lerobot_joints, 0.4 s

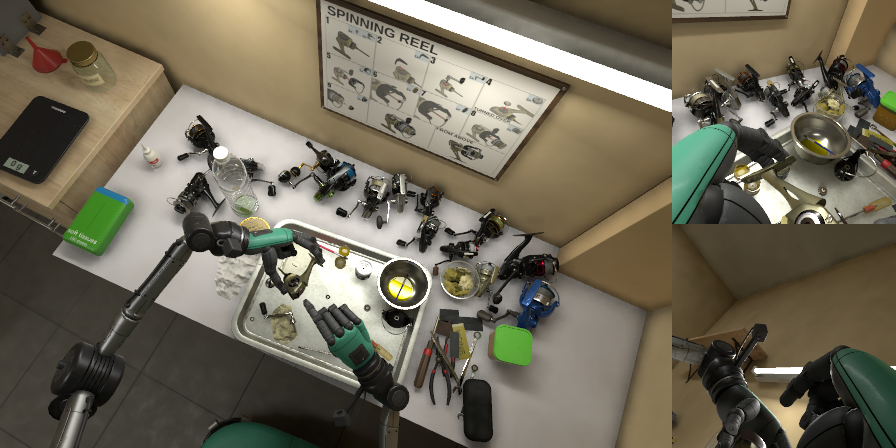R joints 18 11 -15 102 126 -43 -98, 522 13 199, 48 86 -18, 5 17 98, 29, tips 15 17 125, 15 78 126, 7 43 74, -10 40 65, -22 39 59. L joints 59 30 -32 81 86 -73 17, 589 67 174, -35 -64 -69, -90 44 5, 81, tips 15 0 124, 23 -96 125, 6 -97 125, -10 -43 56, -22 -42 51. Torso joints 199. Base. Camera 399 -78 1039, 34 12 -93, 35 -94 0
{"right_j1.pos": 17.6, "right_j2.pos": 11.2, "right_j3.pos": -15.1, "right_j4.pos": 101.9, "right_j5.pos": 125.9, "right_j6.pos": -43.0, "right_j7.pos": -98.1, "right_grip.pos": 30, "right_thumb_x.pos": 14.9, "right_thumb_y.pos": 17.2, "right_thumb_z.pos": 124.5, "right_index_x.pos": 15.1, "right_index_y.pos": 78.2, "right_index_z.pos": 125.8, "right_middle_x.pos": 6.5, "right_middle_y.pos": 43.2, "right_middle_z.pos": 74.1, "right_ring_x.pos": -10.2, "right_ring_y.pos": 40.4, "right_ring_z.pos": 65.5, "right_little_x.pos": -21.6, "right_little_y.pos": 39.4, "right_little_z.pos": 59.1, "left_j1.pos": 58.8, "left_j2.pos": 29.8, "left_j3.pos": -31.6, "left_j4.pos": 81.2, "left_j5.pos": 85.6, "left_j6.pos": -72.9, "left_j7.pos": 16.9, "left_grip.pos": 85, "left_thumb_x.pos": 14.9, "left_thumb_y.pos": -0.3, "left_thumb_z.pos": 124.5, "left_index_x.pos": 23.4, "left_index_y.pos": -95.7, "left_index_z.pos": 125.4, "left_middle_x.pos": 5.8, "left_middle_y.pos": -97.4, "left_middle_z.pos": 125.2, "left_ring_x.pos": -10.0, "left_ring_y.pos": -43.2, "left_ring_z.pos": 55.6, "left_little_x.pos": -21.8, "left_little_y.pos": -41.7, "left_little_z.pos": 50.5, "t1.pos": 199.0, "forward.pos": 0.0, "left.pos": 0.0, "turn_left.pos": 0.0}

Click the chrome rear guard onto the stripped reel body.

{"right_j1.pos": 18.2, "right_j2.pos": 11.1, "right_j3.pos": -15.5, "right_j4.pos": 101.3, "right_j5.pos": 125.5, "right_j6.pos": -42.9, "right_j7.pos": -98.2, "right_grip.pos": 21, "right_thumb_x.pos": 15.4, "right_thumb_y.pos": 23.9, "right_thumb_z.pos": 123.8, "right_index_x.pos": 15.4, "right_index_y.pos": 69.8, "right_index_z.pos": 125.0, "right_middle_x.pos": 5.7, "right_middle_y.pos": 43.5, "right_middle_z.pos": 73.7, "right_ring_x.pos": -10.1, "right_ring_y.pos": 40.3, "right_ring_z.pos": 65.1, "right_little_x.pos": -21.3, "right_little_y.pos": 39.4, "right_little_z.pos": 59.1, "left_j1.pos": 58.9, "left_j2.pos": 29.8, "left_j3.pos": -31.6, "left_j4.pos": 81.3, "left_j5.pos": 85.7, "left_j6.pos": -72.9, "left_j7.pos": 17.0, "left_grip.pos": 69, "left_thumb_x.pos": 17.9, "left_thumb_y.pos": -37.8, "left_thumb_z.pos": 121.4, "left_index_x.pos": 22.3, "left_index_y.pos": -73.9, "left_index_z.pos": 126.3, "left_middle_x.pos": 5.3, "left_middle_y.pos": -79.8, "left_middle_z.pos": 124.2, "left_ring_x.pos": -10.1, "left_ring_y.pos": -43.5, "left_ring_z.pos": 55.5, "left_little_x.pos": -21.4, "left_little_y.pos": -41.7, "left_little_z.pos": 50.5, "t1.pos": 199.1, "forward.pos": 0.0, "left.pos": 0.0, "turn_left.pos": 0.0}
